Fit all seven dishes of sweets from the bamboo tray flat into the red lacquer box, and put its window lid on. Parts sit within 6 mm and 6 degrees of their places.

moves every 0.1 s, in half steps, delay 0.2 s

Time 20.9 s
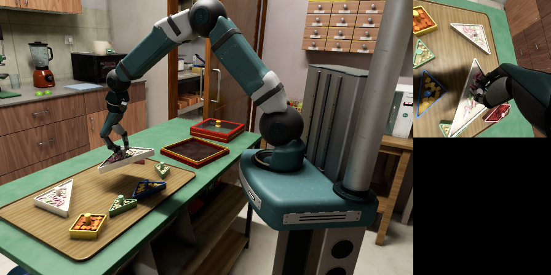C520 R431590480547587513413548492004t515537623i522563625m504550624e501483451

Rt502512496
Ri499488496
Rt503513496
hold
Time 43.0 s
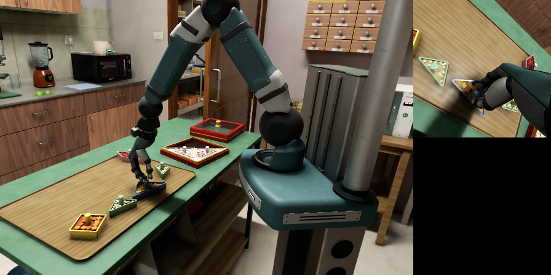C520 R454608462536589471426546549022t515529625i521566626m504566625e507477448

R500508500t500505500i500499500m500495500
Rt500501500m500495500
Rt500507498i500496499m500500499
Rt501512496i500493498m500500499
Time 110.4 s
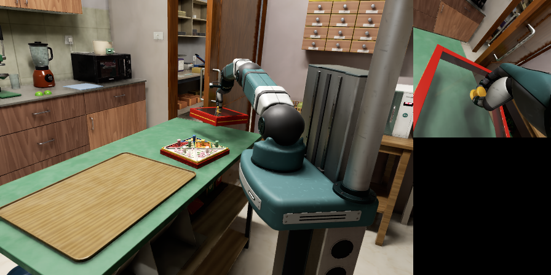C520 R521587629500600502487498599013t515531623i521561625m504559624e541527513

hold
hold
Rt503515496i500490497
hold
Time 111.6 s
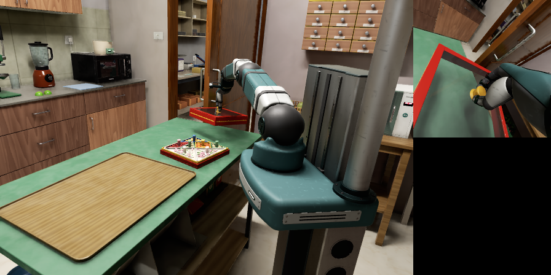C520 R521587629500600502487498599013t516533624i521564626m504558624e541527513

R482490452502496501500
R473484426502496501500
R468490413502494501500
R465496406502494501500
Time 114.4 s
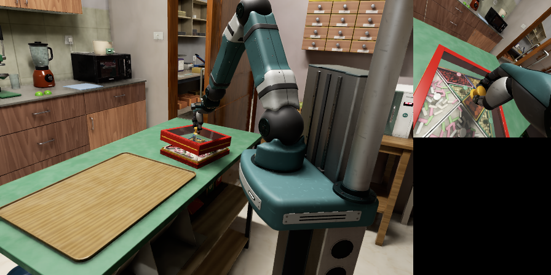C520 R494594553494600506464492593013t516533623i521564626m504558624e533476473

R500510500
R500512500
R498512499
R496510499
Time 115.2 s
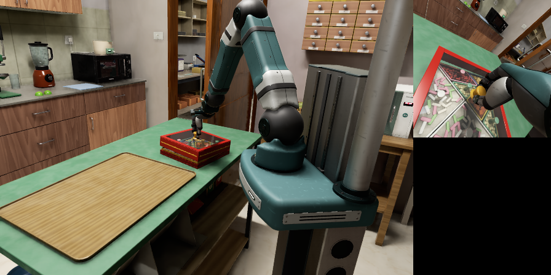C520 R493600553494600506463492593013t516533624i521564626m504558624e532479476

R497506498
hold
hold
Rt501512496i499492498
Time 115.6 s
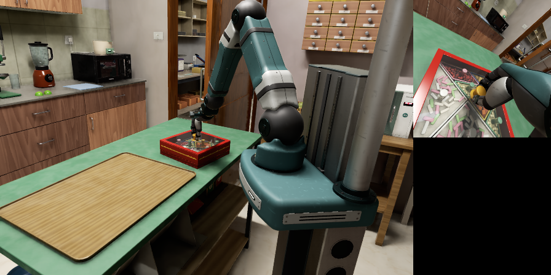C520 R492602552493600506463492593013t516533624i521564626m504559624e531480478

hold
R500500500t500509497i500494498
Rt500503499i500498499m500499499
R498496499t500499500i500501500m500501500
R498496499t500497500i500503500m500503500
Rt500495500i500504500m500505500
Rt500485500i500513499m500514500
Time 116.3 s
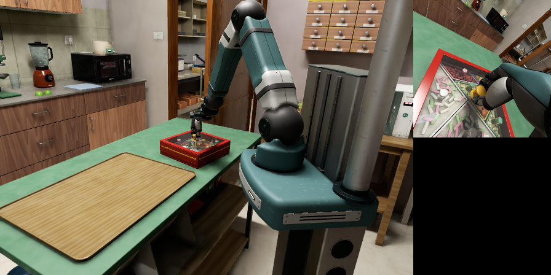C520 R492602553493600506463492593015t516532624i521565626m504560624e531480478

Rt499487501i500510499m500513501
Rt499493501i500505500
R500492500i500499500
R500478500
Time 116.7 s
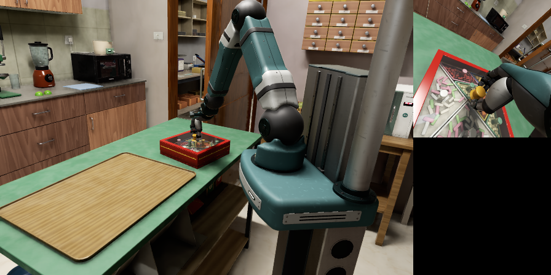C520 R492602552493600506463492593039t516520624i521576626m504572625e531480478

R501460498
R502446494
R507434486499498497500
R511428476
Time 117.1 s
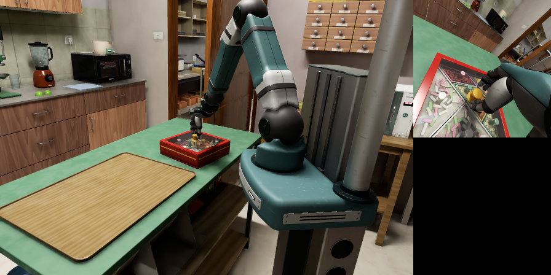C520 R492597552493600506463492593041t515519625i521575626m504575625e532478475

R516424465501498498500
R520420456501496498500
R523424453501496496500
R520432456
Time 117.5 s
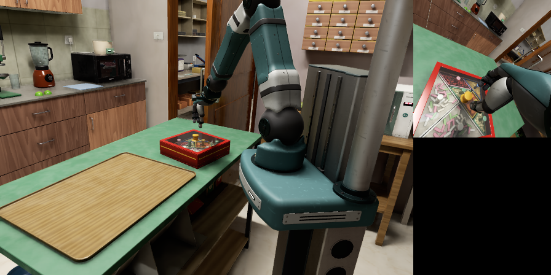C520 R494582548494600507462492592041t515519625i521575626m504575625e538470462

R516446465499498497500
R511462476
R506478487
hold
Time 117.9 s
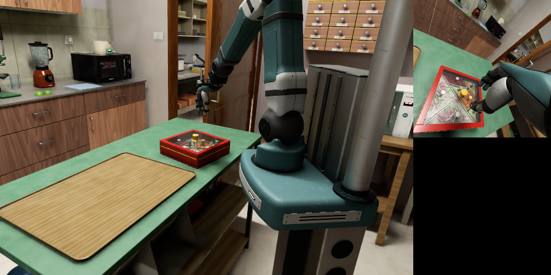C520 R499567538496600508460492591041t515519625i521575626m504575625e545464445

hold
hold
hold
hold
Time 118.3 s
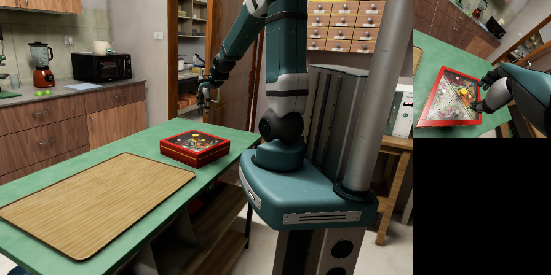C520 R500564537497600507459492591041t515519625i521575626m504575625e547464442

hold
hold
hold
hold
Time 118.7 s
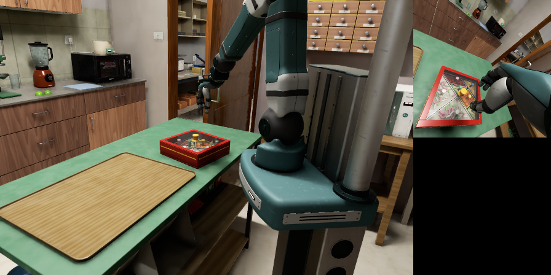C520 R500564537497600507459492591041t515519625i521575626m504575625e547464442

hold
hold
hold
hold
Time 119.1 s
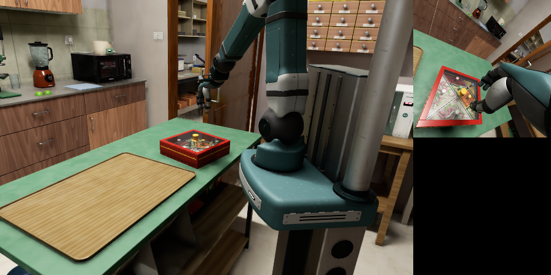C520 R500564537497600507459492591041t515519625i521575626m504575625e547464442

done
